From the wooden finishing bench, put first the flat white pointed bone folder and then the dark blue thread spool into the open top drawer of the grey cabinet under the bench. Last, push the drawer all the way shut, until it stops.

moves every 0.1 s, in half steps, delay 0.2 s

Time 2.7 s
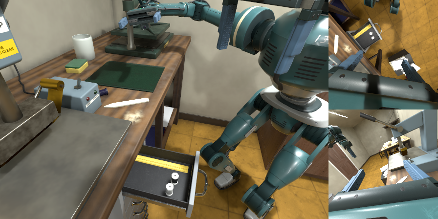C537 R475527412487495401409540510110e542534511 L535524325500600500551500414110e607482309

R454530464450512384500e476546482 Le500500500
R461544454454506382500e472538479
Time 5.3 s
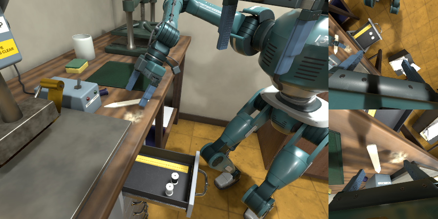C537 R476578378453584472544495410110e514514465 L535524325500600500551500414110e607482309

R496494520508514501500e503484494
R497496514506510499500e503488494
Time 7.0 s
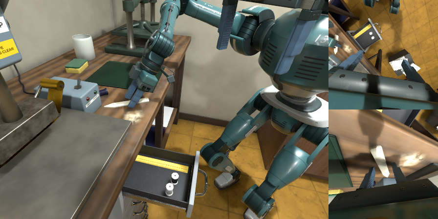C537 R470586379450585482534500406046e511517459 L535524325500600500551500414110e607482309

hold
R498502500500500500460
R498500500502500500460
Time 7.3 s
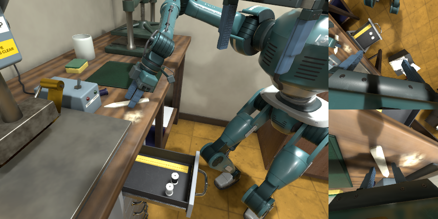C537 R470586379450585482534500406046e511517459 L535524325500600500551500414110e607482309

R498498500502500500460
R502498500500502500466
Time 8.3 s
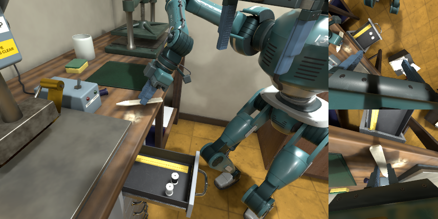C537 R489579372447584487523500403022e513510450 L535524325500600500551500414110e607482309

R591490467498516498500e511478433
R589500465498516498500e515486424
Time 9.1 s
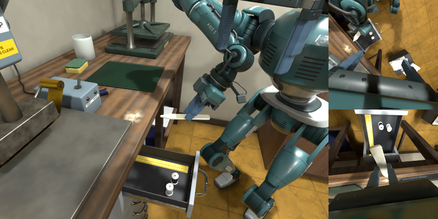C537 R520589359450586498497496400022e516513420 L535524325500600500551500414110e607482309

R485598491501516488500e494562477
R483596494501516488500
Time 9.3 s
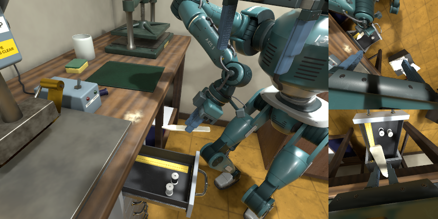C537 R519602357454589503488497401022e516520416 L535524325500600500551500414110e607482309

R483588494501514492500
R485576493499510492500
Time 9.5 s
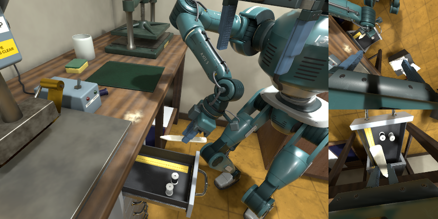C537 R517613356459591507481499402022e515527413 L535524325500600500551500414110e607482309

R487556495499508494500
R492538499500506496500
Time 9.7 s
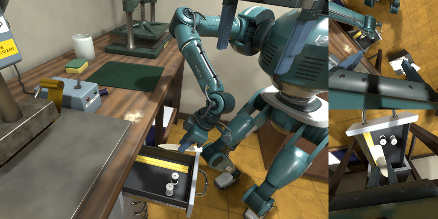C537 R516620356461592509478500403022e515534412 L534524325500600500551500414110e607482309

R498520498
hold
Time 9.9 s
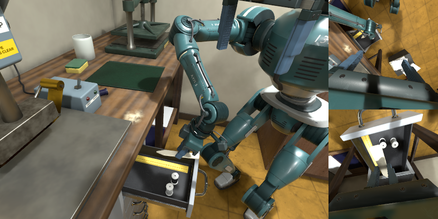C537 R515626355464593510474500403022e515537411 L535524325500600500551500414110e607482309

R500498500500500500500
hold
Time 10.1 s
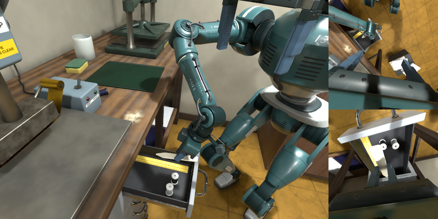C537 R515627355464593510474500403022e515538411 L534524325500600500551500414110e607482309

hold
hold
R486510501504502498500
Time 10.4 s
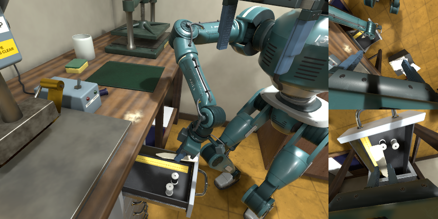C537 R515627355464593510474500403022e515538411 L535524325500600500551500414110e607482309

R470522505508504497500
R457536508512506495500
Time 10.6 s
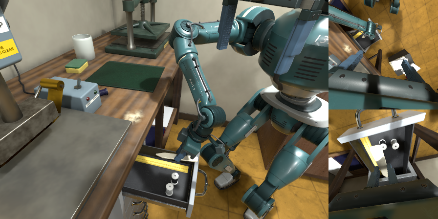C537 R512628356465593512473502404022e515538411 L535524325500600500551500414110e607482309

R445546511513506493500e507534489
R433554513515506492500
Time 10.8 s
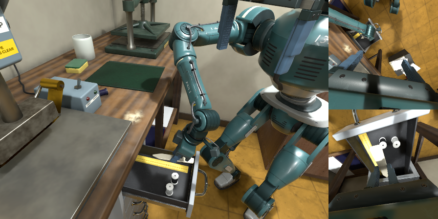C537 R509631356466593516471506404022e516542411 L535524325500600500551500414110e607482309

R427560515516506494500
R435568516509502505500
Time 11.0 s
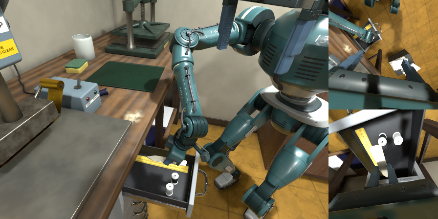C537 R501637358470593522469512406022e517546409 L535524325500600500551500414110e607482309

R445572517500496516500e512562503
R463564514492492523500e504554520
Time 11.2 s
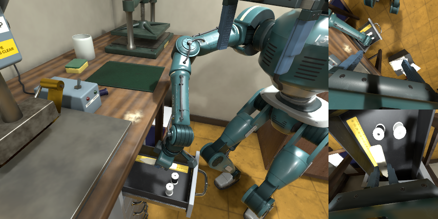C537 R493646360468591526468515406022e519553407 L535524325500600500551500414110e607482309

R481550512488490523500e497540526
R493536507488490521500e496526524
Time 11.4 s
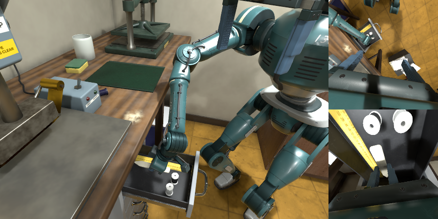C537 R490652361462589523469512406022e520559409 L534524325500600500551500414110e607482309

R494526505489492515500e498522518
R496522502493496509500e501520512
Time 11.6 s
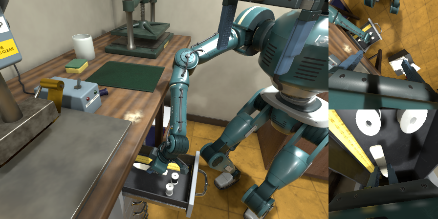C537 R489656362454587518472505404022e519563411 L535524325500600500551500414110e607482309

R498522504497498506500e505522508
R498520502
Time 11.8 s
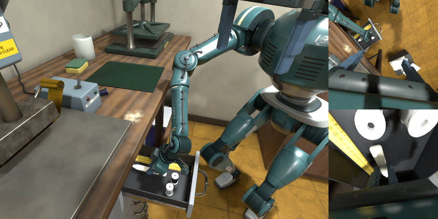C537 R488658363451586514474501403022e519565413 L535524325500600500551500414110e607482309

R498518502
R498510500
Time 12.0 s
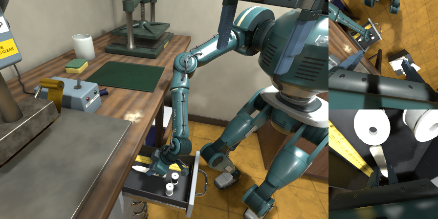C537 R488661363449585514474500403022e520567413 L535524325500600500551500414110e607482309

R500504500
hold
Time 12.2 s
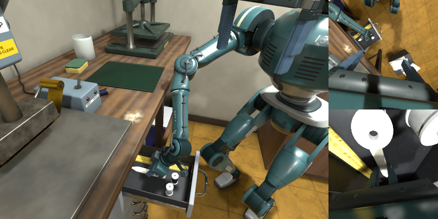C537 R488662363449585514474500403022e521568413 L535524325500600500551500414110e607482309

hold
R500502500500500500514
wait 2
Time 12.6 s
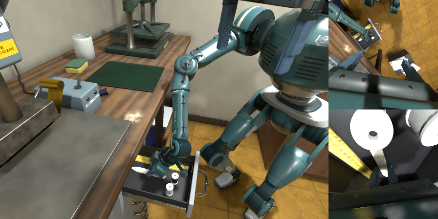C537 R488662363449585514474500403025e521568413 L535524325500600500551500414110e607482309

hold
R504494498498500498500
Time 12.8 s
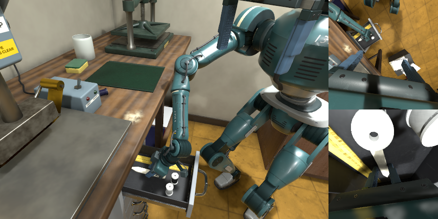C537 R488662363449585514474501403035e521568413 L535524325500600500551500414110e607482309

R509478493497502494500
R517456490497506488500
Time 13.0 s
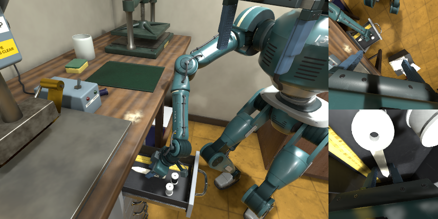C537 R488662363449585514474500403036e520568413 L535524325500600500551500414110e607482309

R527438487494508482500
R533422487494508478500e474446519
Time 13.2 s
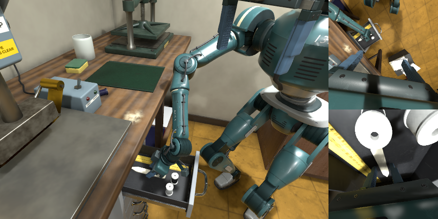C537 R489659362452587513473500404036e519565414 L535524325500600500551500414110e607482309

R537410484494506480500
R539400488497502486500
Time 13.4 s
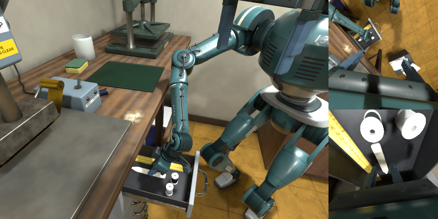C537 R494649360461591512470500405036e516559417 L534524325500600500551500414110e607482309

R536398496501494494500
R530398503504488502500e485434515
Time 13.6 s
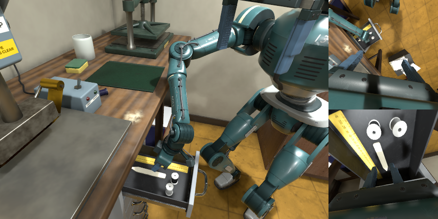C537 R498638359466593511469500405036e513553419 L535524325500600500551500414110e607482309

R529398507505484508500e489430513
R527396509507482509500e493432513 Le500500498
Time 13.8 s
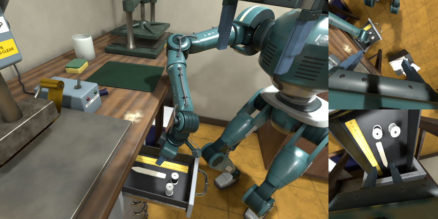C537 R501629359466593510472500404036e511546421 L534524325500600500551500414110e607482309

R525396510507480511500e497434512
R521398512509480511500e501436510
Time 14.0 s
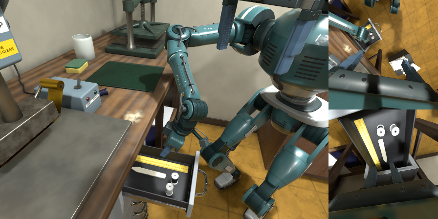C537 R504618360462592510478501402036e511538423 L535524325500600500551500414110e607482309

R519396514509480509500e502436518
R508398515507476509500e503438526
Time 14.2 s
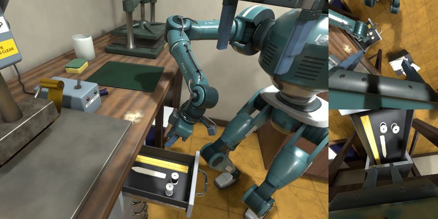C537 R507607361457590509486503401036e510531424 L535524325500600500551500414110e607483309

R492402521507472507500e500442544
R472412527504472504507e498452562
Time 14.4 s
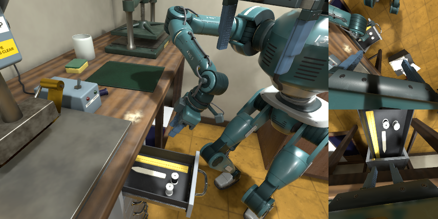C537 R509593363452587507497506400036e511524427 L535524325500600500551500414110e607482309

R451426535504470500500e498464579
R433446539504470498500
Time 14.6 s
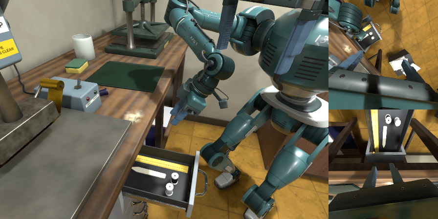C537 R507585365450587504505508400036e511519434 L535524325500600500551500414110e607482309

R420464540501470494500
R411480539501472492500
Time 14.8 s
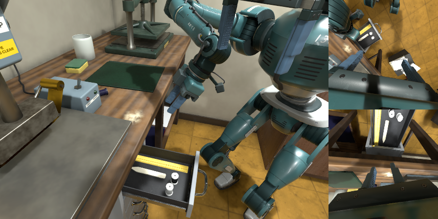C537 R499576370450587498519509402043e510516444 L535524325500600500551500414110e607482309

R407490539501474492500
R407498539501474490500
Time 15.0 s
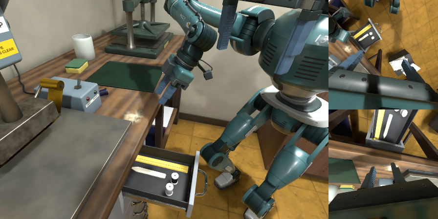C537 R492574374453588494528508404043e510518453 L535524325500600500551500414110e607482309

R405502539501476490500e504516546
R405502539499476490500e503514532
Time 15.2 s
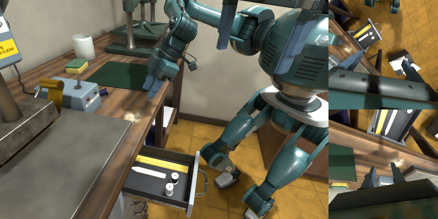C537 R479573379458590489539507408043e510520459 L535524325500600500551500414110e607482309

R405500537499476490500e500516518
R409500537499476490500
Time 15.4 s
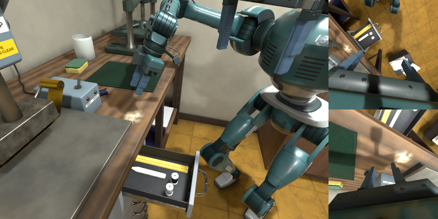C537 R471573382461591486545506411043e511522463 L535524325500600500551500414110e607482309

R417502534501476492500
R432500529501482494500
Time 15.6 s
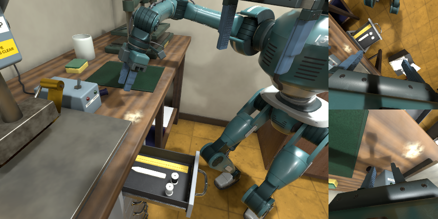C537 R461573386467593482553503415043e511524464 L535524325500600500551500414110e607482309

R452500521499486494500
R471498513
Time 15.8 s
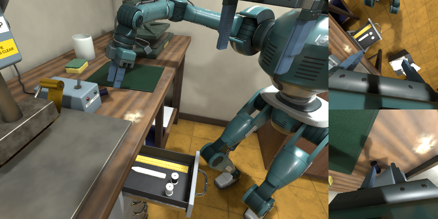C537 R452573390471594480560501420043e510525463 L534524325500600500551500414110e607482309

R488500505
R498500500
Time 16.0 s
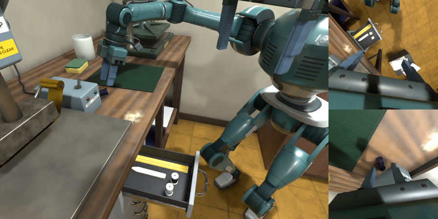C537 R447573392474594478564499423043e510526462 L534524325500600500551500414110e607482309

hold
hold
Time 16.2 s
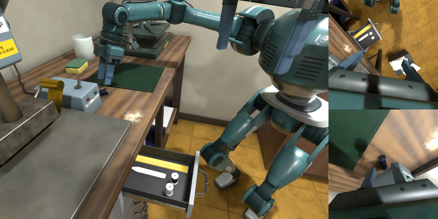C537 R447573392474594478564500423043e510526461 L535524325500600500551500414110e607482309

R494510497500504500500
R485522491500508500500
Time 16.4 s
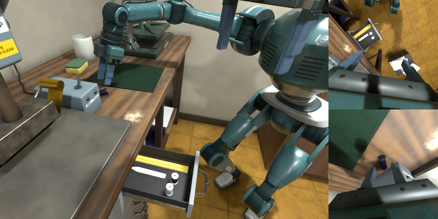C537 R447573392474594478564500423043e510526461 L535524325500600500551500414110e607482309

R483536490500510500500
R483542490500510500500
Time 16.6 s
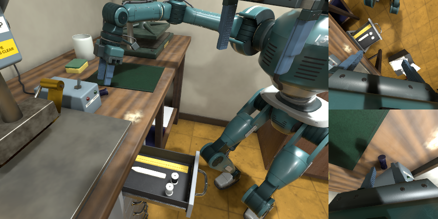C537 R446574392473594479562500422043e509527460 L535524325500600500551500414110e607482309

R487536493
R493528495
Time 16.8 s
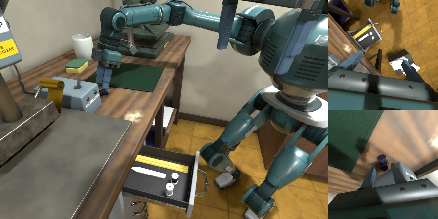C537 R444580390473594480558500419043e508529457 L535524325500600500551500414110e607482309

R496520496
R498518498e500500496
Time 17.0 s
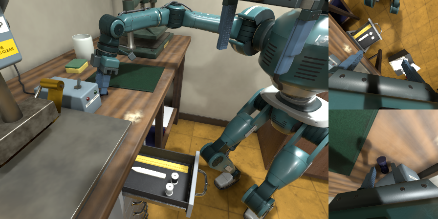C537 R443582390472594480558500418043e508531456 L534524325500600500551500414110e607482309

R498510498
hold
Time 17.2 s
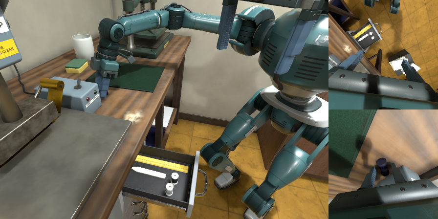C537 R442585389472594480558500418043e508531456 L535524325500600500551500414110e607482309

R500500500
hold
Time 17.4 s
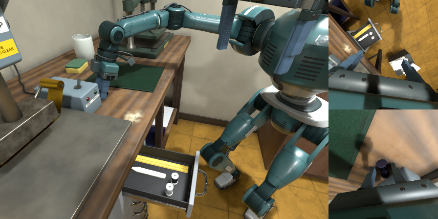C537 R442585389472594480558500418043e508531455 L535524325500600500551500414110e607482309

R500500500500502500460
R500500500500502500460
R500500500500500500460
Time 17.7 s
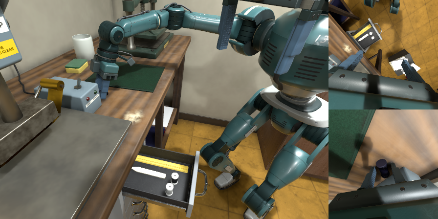C537 R442585389472594480558500418043e508531456 L535524325500600500551500414110e607482309

hold
hold
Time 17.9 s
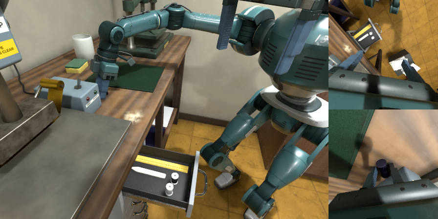C537 R442586389472594480557500418027e508531456 L535524325500600500551500414110e607482309

hold
R504498500
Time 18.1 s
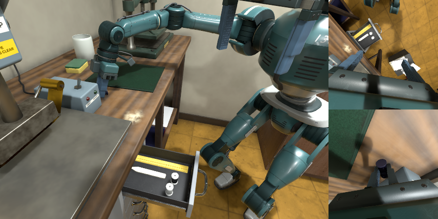C537 R442585389472594480557500418020e508531456 L535524325500600500551500414110e607482309

R516492496502502500500
R533486493504506500500
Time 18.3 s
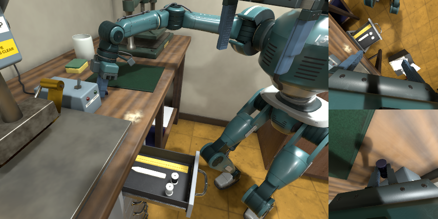C537 R442585389472594480557500418020e508531456 L535524325500600500551500414110e607482309

R555478485504512500500
R572474477502514498500
